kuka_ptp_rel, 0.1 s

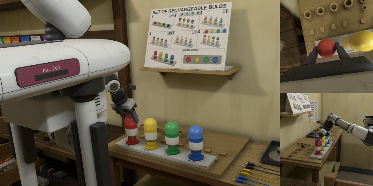R joints -92 91 75 130 97 79 -40, 661 162 949, 48 0 -88, 0 -100 0, 58. Torso joints 573. Base. Camera -325 -634 1378, 78 58 -23, 58 -81 -6

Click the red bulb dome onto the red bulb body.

PTP_REL {A1 0.12, A2 -0.17, A3 0.42, A4 -0.18, A5 0.20, A6 -0.14, A7 0.31}
GRIP(49.8)
